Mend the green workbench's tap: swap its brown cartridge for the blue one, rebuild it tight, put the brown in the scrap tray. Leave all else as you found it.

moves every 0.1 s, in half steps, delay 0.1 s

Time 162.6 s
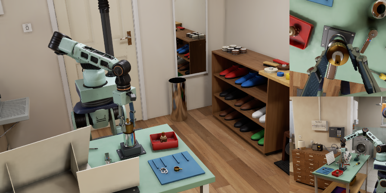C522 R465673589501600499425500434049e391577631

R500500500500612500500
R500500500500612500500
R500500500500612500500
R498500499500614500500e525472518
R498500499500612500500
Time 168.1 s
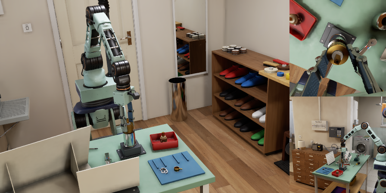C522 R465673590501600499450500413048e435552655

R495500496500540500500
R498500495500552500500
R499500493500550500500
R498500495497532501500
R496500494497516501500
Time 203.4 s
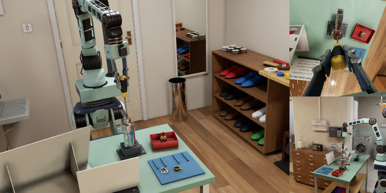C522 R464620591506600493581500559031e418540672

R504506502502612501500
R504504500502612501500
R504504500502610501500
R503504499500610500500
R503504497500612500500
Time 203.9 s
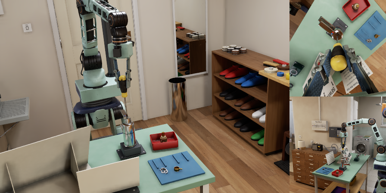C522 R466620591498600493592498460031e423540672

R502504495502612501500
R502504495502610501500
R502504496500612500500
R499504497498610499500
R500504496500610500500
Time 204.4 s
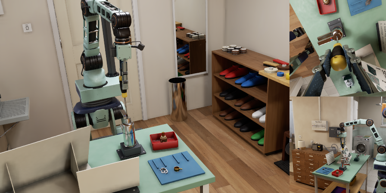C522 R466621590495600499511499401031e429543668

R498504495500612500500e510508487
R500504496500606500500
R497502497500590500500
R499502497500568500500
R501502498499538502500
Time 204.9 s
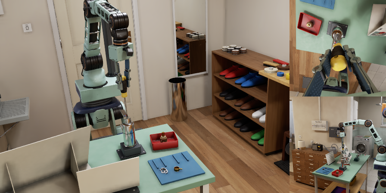C522 R466621589497600505425501434031e432545666

hold
hold
R498502499
hold
R500496500500500500500
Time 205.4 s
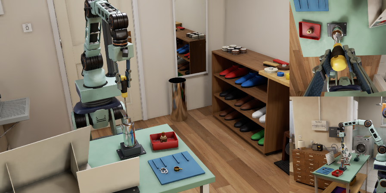C522 R466621589498600505415501448031e433545666

R502490501500496500500
R502490501500474500500
R504494502500448500500
R504498502499422502500
R503500503500402500500
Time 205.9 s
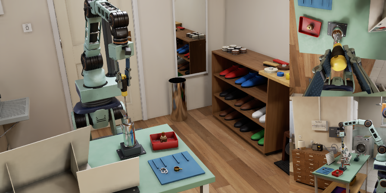C522 R466619589496600504427500432031e432545666

R500500504500392500500
R500500504500390500500
R499500506500390500500
R499500506500390500500
R498500505500390500500
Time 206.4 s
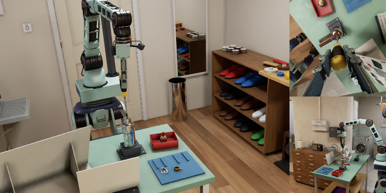C522 R467619590494600498517499401031e429543669

R497498503500390500500
R496500505502392501500e474492508
R496500505502390501500
R495500502500390500500
R496500500500390500500
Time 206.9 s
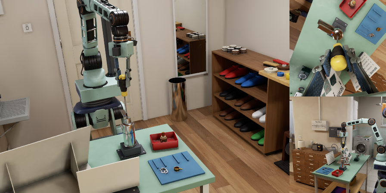C522 R466619591498600493593499464031e423540672

R494498499500390500500
R495500498500392500500
R495500498500390500500
R496500498500390500500
R497500497500390500500
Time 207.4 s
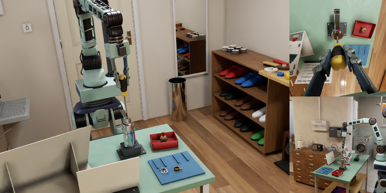C522 R464619591505600493578500562031e418539672

R498500495500388500500
R499500493500390500500e481514470
R500500496500390500500
R501500494498390499500
R502500495498390499500
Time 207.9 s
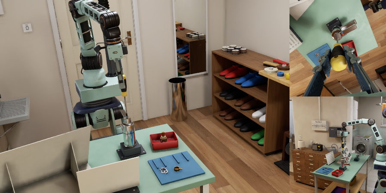C522 R464619590508600500486501599031e414543665

R502500496499390502500
R504500495500390500500
R506500496500390500500
R505500498500390500500
R504500500500390500500
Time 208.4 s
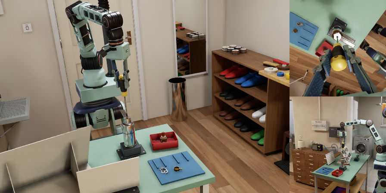C522 R464619589504600506407501538031e412548657

R504500500500392500500
R504500500500412500500
R504502502500434500500e490510487
R502510501500464500500
R500516500500492500500
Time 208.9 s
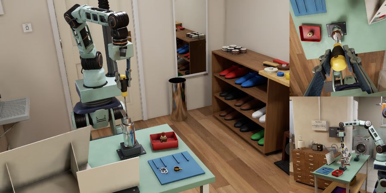C522 R466619589497600505412500453031e410551651

R498512499500524500500
R498510499500552500500
R496510498500582500500
R496510500500602500500
R496510500500610500500
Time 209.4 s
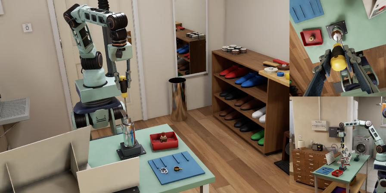C522 R465620589500600506402501482031e411550653

R496510500500612500500
R497510501502612501500
R497510503502612501500
R498510504500612500500
R498510505500614500500
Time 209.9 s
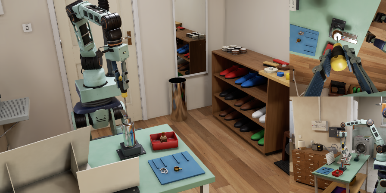C522 R464620589507600504433502574031e412545660

R498510504502614501500
R500510504502614501500
R500510504502614501500
R502510505502612501500
R503510503504612502500
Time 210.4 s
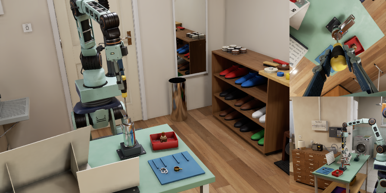C522 R464620591509600496531501595031e416540670

R504510502504614502500
R504510502502612501500
R504510502502612501500
R504510502503614499500
R504508500503612499500
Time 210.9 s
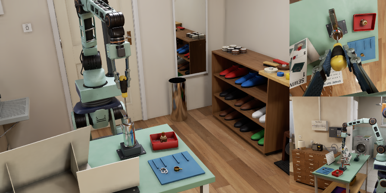C522 R465621591502600491598500521031e421539673

R504508500503612499500e515508487
R505508498503612499500
R503508497503612499500
R503508497501612498500
R503508497500614500500
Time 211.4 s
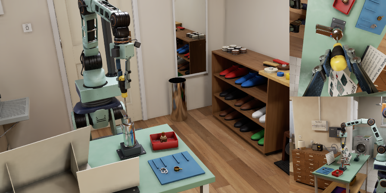C522 R466621591496600494568499427031e426541670

R502508495500612500500
R501508494501614498500
R500508496501612498500
R500508496500612500500
R500508496500608500500
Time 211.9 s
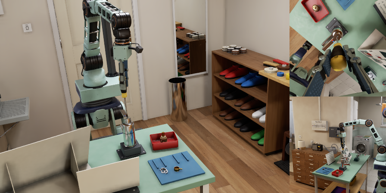C522 R466621590494600501471500404031e431544667

R499508497500592500500
R499508497500570500500
R501508498500538500500
R501508498500514500500
hold
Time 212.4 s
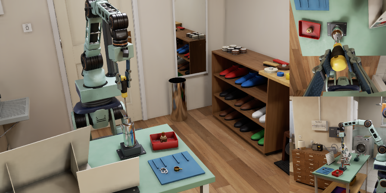C522 R466621589497600506415501447031e434545666

hold
R500498500
R502490501500498500500
R502488501500476500500
R502492501500450500500
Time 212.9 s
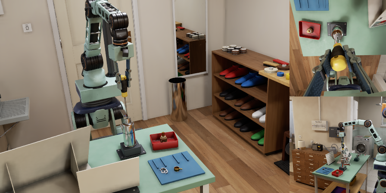C522 R466620589497600506417501445031e434545666

R502498501500422500500e487496499
R503500503500400500500
R502500505500392500500
R502500505500390500500
R500500504500390500500
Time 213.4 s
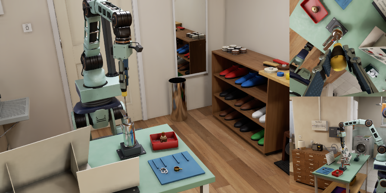C522 R467619590493600500485499401031e431544667

R498500505500390500500
R498500505500392500500
R498498505500392500500
R496500505502390501500
R495500502502390501500
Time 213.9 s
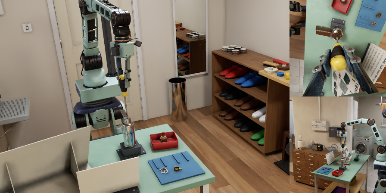C522 R466619591496600493578499437031e426541671

R496500500500390500500
R493500501500390500500
R494500499500390500500
R496500498500390500500
R496500498500390500500
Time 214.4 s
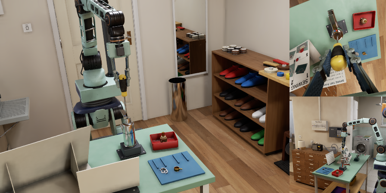C522 R465619591503600492594500535031e421539673

R495500498500390500500e477506483
R495500496500390500500
R496500494500390500500
R500500496500390500500
R502500495500390500500
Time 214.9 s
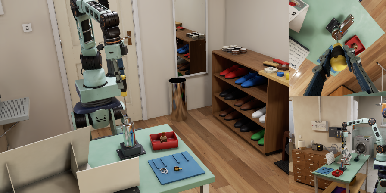C522 R464619590509600498516501599031e416541669

R502500495500390500500
R501500494498390499500
R502500496498392499500
R503500497500390500500
R505500498500390500500
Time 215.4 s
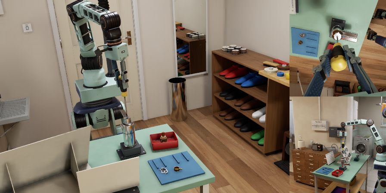C522 R464619589506600505424502565031e413545660

R505500498500390500500
R504500500500390500500
R504500500500392500500e492518474
R504500500500410500500
R503502499500434500500
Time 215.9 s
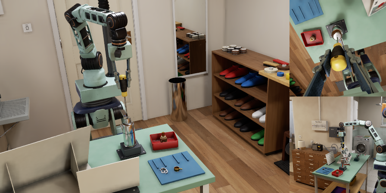C522 R465619589499600507405501469031e411550653

R502510501500462500500
R500516500500492500500
R497512501500524500500
R498510499500552500500
R496510498500580500500
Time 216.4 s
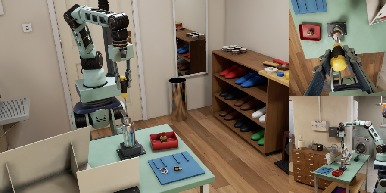C522 R465621589498600506409501459031e411551651

R496510498500602500500
R496510500500612500500
R497510501500614500500
R497510503500612500500
R497510503502612501500
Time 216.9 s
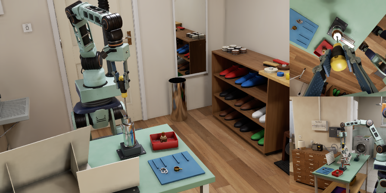C522 R464621589506600505414502551031e412547657

R497510503502614501500
R498510504502614501500
R500510504501612503500
R500510504501612503500
R500510504502612501500
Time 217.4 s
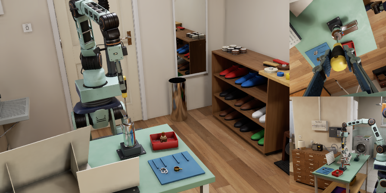C522 R464621590509600498500502600031e415542667

R500510504502614501500
R503510503502612501500
R503510503502612501500
R504510502502614501500
R504510502503614499500
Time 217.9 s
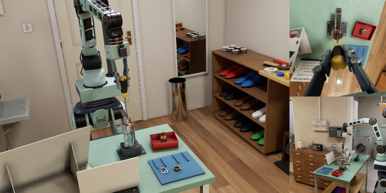C522 R465621591505599491586500551031e419539673

R504510500503614499500
R504508500503612499500e515506487
R505508498503612499500
R503508497503612499500
R503508497501612498500
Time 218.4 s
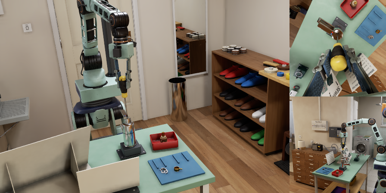C522 R466621591497600492587499451031e424540672

R503508497500614500500
R503508497500614500500
R502508495501614498500
R501508494501614498500
R500508496500612500500
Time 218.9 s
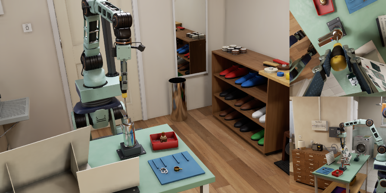C522 R466621590493600499502499400031e430543668

R500508496500612500500
R500508496500610500500
R499508497500592500500
R499508497500570500500
R500508500500538500500
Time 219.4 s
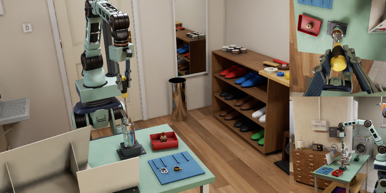C522 R466621589496600505421500439031e434545665

R500508500500514500500
hold
hold
R501498498
R501490498501498498500
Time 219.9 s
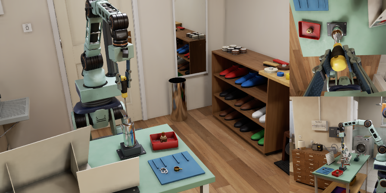C522 R466621589497600506415500448031e434545666

R500488500501476498500
R501494503500450500500
R503498503499422502500
R503500503500400500500e485494504
R502500505500392500500
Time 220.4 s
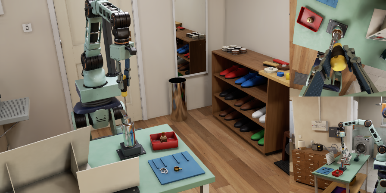C522 R466620589494600504447500415031e433545666

R500498504500392500500
R502500505500390500500
R500500504500390500500
R498500505500390500500
R496498505500390500500
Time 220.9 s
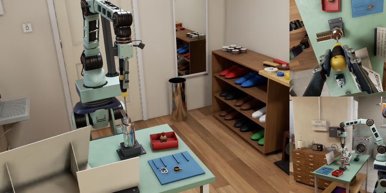C522 R466620591494600495546499411031e429542669

R496500505502390501500
R497500503502392501500
R496500500500390500500
R495500502500388500500
R493500501500390500500
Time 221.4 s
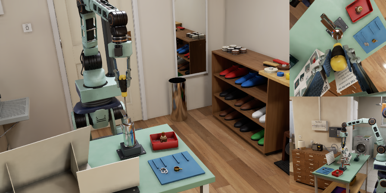C522 R465620591500600491600499495031e423539673

R494500499500392500500
R495500498500390500500
R497500497500390500500e478506481
R498500495500388500500
R496500494500390500500
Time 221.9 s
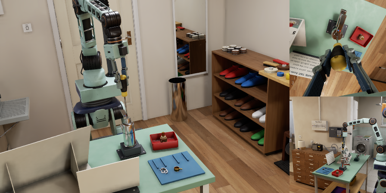C522 R464620591508600494555501583031e418539672

R500500496500390500500
R500500496499390502500
R501500494499390502500
R502500495500390500500
R502500495501390498500
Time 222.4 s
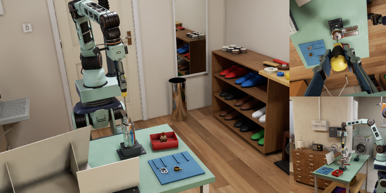C522 R464619589508600502456502590031e414543664

R504500495498390499500
R505500498498390499500
R506500501500390500500
R505500498500390500500
R505500498500394500500
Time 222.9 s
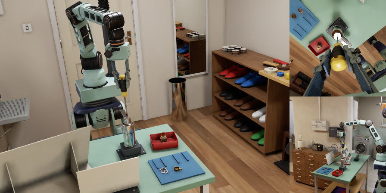C522 R465620589502600507400502507031e412548656

R504500500500412500500
R504502502500434500500e491510485
R502510501500462500500
R499516502500492500500
R498512499500524500500
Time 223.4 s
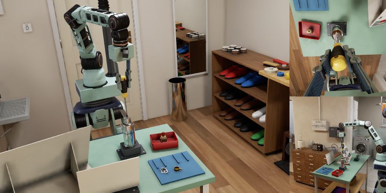C522 R466621589497600506414501448031e411551651

R498510499500552500500
R496510498500580500500
R496510500500602500500
R496510500500612500500
R496510500502612501500
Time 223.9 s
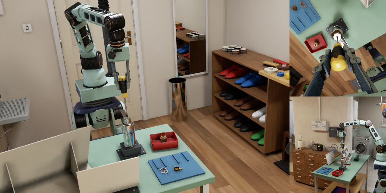C522 R464621589503600507401502511031e411549654

R497510503502614501500
R497510503500614500500
R498510504500614500500
R498510504502614501500
R498510504502612501500
